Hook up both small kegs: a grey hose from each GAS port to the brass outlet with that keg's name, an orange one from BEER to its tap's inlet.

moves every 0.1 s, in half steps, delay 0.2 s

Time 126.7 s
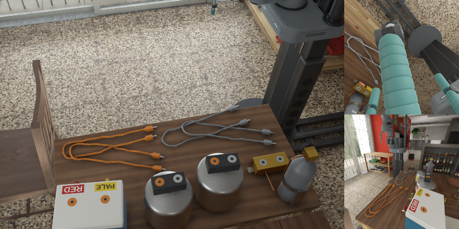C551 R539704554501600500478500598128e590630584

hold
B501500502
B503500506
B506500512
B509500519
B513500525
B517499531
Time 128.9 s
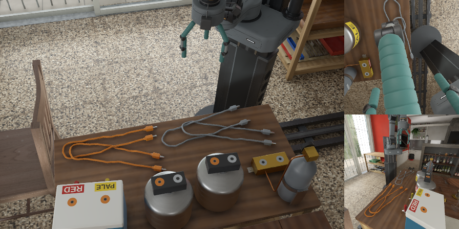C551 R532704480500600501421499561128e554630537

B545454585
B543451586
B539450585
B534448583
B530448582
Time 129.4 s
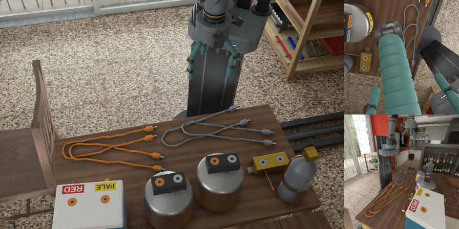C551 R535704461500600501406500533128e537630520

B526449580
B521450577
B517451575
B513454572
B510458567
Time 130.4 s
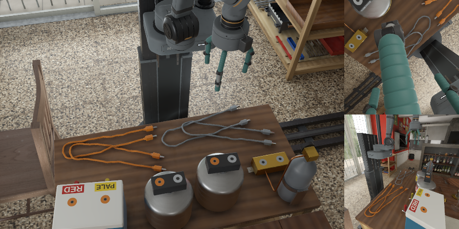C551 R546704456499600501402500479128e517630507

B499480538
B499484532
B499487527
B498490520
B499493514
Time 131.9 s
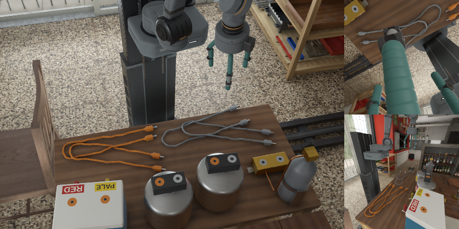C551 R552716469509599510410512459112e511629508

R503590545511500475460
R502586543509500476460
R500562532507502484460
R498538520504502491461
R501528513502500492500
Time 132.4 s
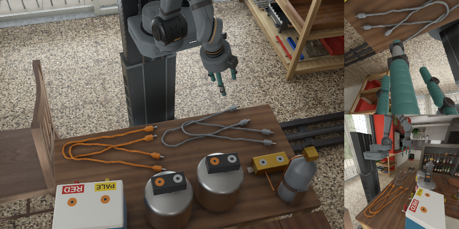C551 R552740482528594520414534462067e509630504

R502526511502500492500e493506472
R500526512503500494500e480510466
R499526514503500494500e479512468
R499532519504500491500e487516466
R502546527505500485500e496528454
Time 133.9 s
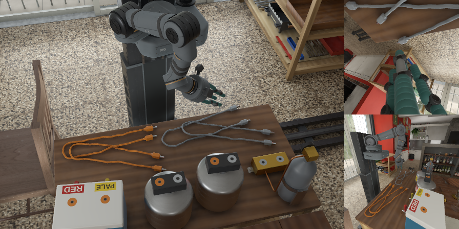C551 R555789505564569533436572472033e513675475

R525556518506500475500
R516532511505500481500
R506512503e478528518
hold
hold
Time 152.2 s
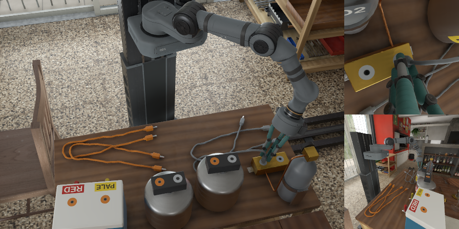C551 R599798441469591471433458439021e583693486

R496530498
R495540496505502497500
R494546494
R503504494501500502510
hold
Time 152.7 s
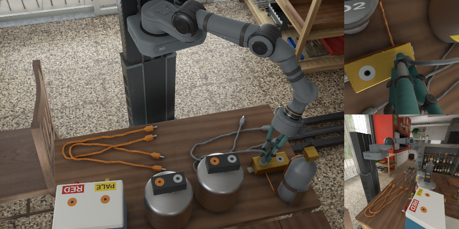C551 R599801441470591471432459439022e584695486

hold
R498496497501498497492
hold
R500502500500500500500
hold
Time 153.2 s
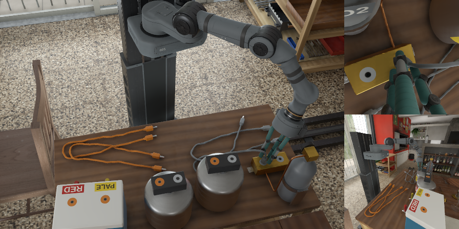C551 R599800441469591471433458439028e584695486

hold
R505504501499498498509
R508506505499496498478
hold
R503502501
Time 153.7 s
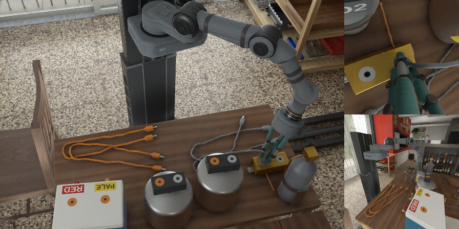C551 R599800441469591471433458439027e584695486

hold
hold
hold
hold
R504504500502500499500
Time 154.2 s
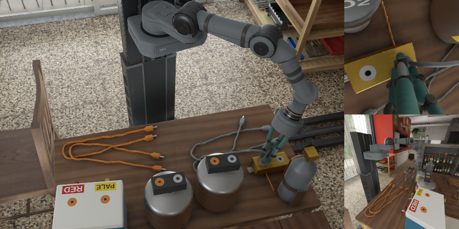C551 R599801441469591471434458438022e584695486

hold
R504500500
R504494500500500500500
hold
hold
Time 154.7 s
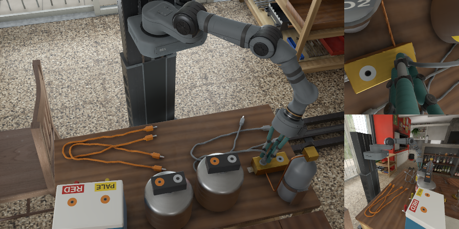C551 R599801441469591471434458438021e584695486

hold
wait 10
R503498501499498498513
R502500499
R500502500500500500500
hold
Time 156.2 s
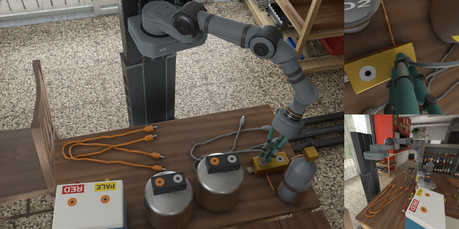C551 R599801441469591471434458438022e584695486

hold
hold
hold
hold
R510474508500500500497
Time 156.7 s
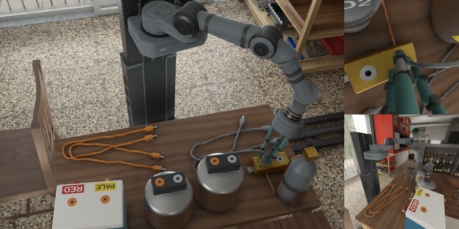C551 R599801441469591471434458438034e584695486

R519448517502500499500
R522436522511494491500
R516440523521490485500
R503444524528488484500
R490454531529488483500
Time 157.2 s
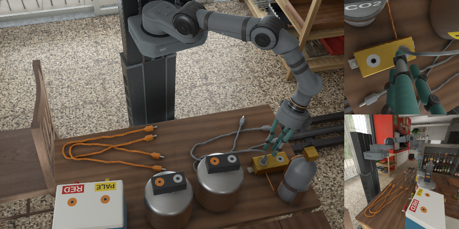C551 R603790445474593475434464434031e583687487

R474472539528488481500
R462492546528488481500
R457508549529488483500
R457516549529488483500
R460518551529488483500
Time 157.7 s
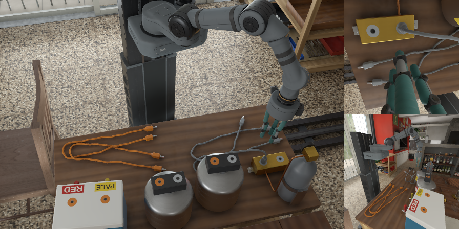C551 R597783455492600497438493422031e571669482

R461518553528488481500
R464520554528488481500
R464522554531488482500
R469524553531488482500
R471526554528488481500
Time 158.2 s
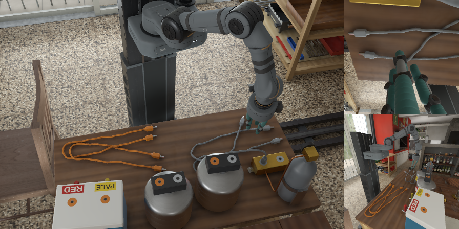C551 R587787469507597523449523417031e559665474

R474530555528488481500
R479534552528488481500
R488538542527488479500
R491538533527488482500
R497524518516492488500
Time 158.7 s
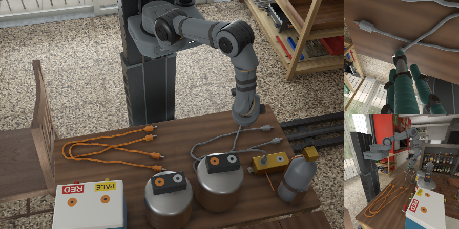C551 R581795483518586548464551422031e553675464

R499508505507498496500
hold
hold
R507522519
R514544536
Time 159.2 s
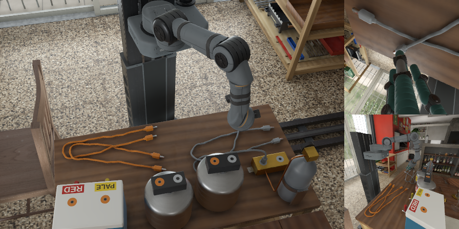C551 R580799486522579558472561426031e551685459

R516554539500498500500
R514550531
R509540523
R505526513
R502512508
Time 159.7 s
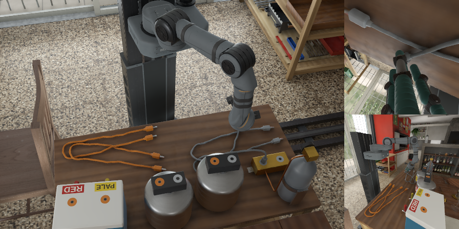C551 R583811494521579558472562426031e557694461

R502504503499500498469
hold
hold
R501498502
hold
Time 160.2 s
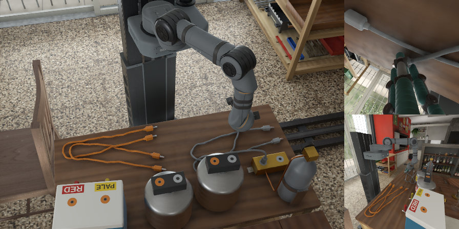C551 R584813496522579558473562426023e558697462

hold
hold
hold
hold
hold
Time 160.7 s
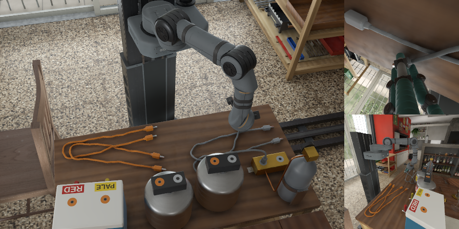C551 R584813496522579558473562426021e558697463

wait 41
R497480499492504510500
R492458498484510516500
R485432497481510518500
R476414495483510519500
R470404492483510519500
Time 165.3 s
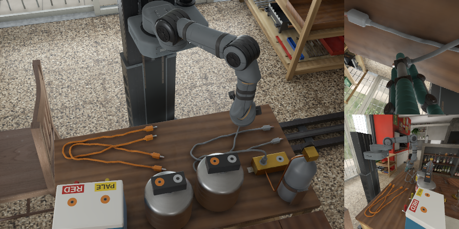C551 R582807495518584550465553423021e560689465

R463400489482510520500
R460398487482510520500
R458398483483510522500
R455402478484510521500
R453404472483510522500
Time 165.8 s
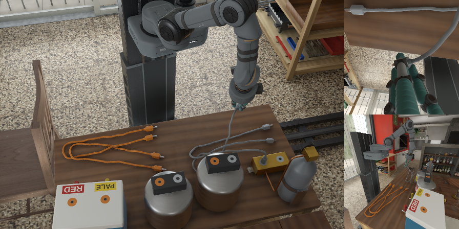C551 R574780492508594533450532420021e554657478

R449406465483510522500
R446410460481512523500
R444414452481512523500
R442416444481510523500
R439422436481510523500
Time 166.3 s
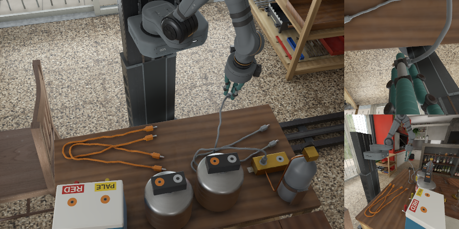C551 R561755484494598517438510422021e538637494

R440430429481512523500
R440438422480512521500
R439446415480512521500
R439456408480512521500
R441466403481512523500
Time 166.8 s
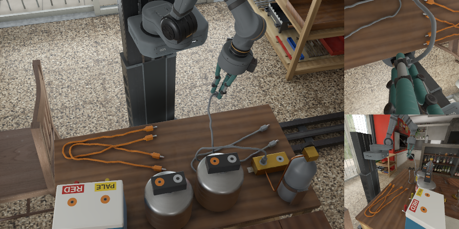C551 R545736466478597502431485429021e527632500

R442476397480512521500
R445486395480510521500
R447496394478510522500
R452504394477510520500
R456512394479510519500
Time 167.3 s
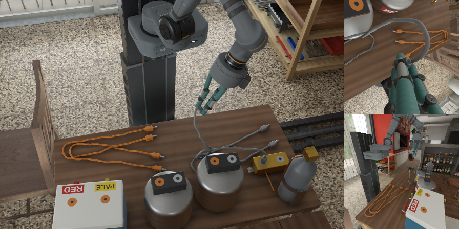C551 R530729440460591490429462441021e528635491

R458520393479510519500
R460528393479510519500
R464534396479510519500
R469542404479510519500
R475548417477510520500
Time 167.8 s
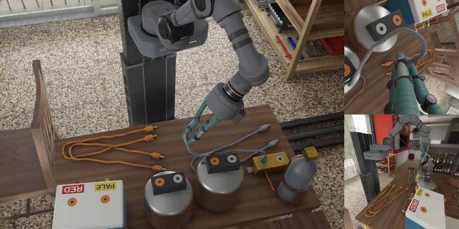C551 R519734412443580480432441457021e534646474

R483548443476508519500
R491540466480506517500
R495522484487504510500
R499508494
hold
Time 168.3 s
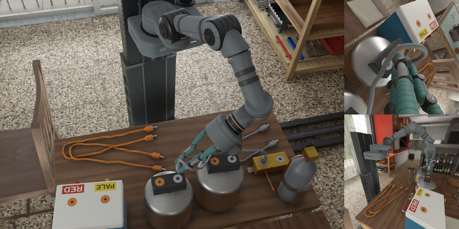C551 R514746396429565473441424474021e541665460

R498500501500500500500
hold
hold
hold
hold
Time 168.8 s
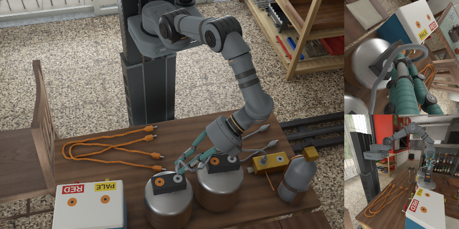C551 R514746396428564472441423475021e542667460

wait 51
R499514498
R498524497
R498524497
R501518497
R500514500
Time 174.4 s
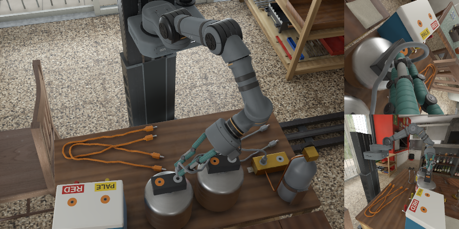C551 R514749396428564472441423475021e542669459

R500514500
R500514500
R500514500
R500510500
hold
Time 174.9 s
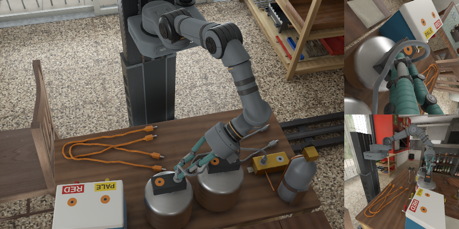C551 R514753395428564472441423475021e543671458

hold
hold
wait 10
R503504501508502486500
R505504501512502472500
R506504503513500467500
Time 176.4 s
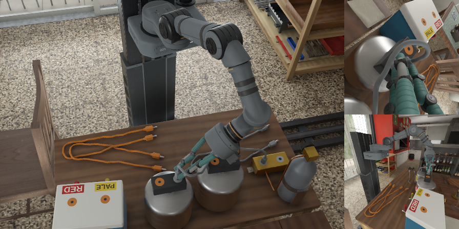C551 R514754395428564472441423475021e543672457

R509502504512498472500
R509502504513500474500
R509504504512500472500
R509504504512500472500
R508504505510500473500
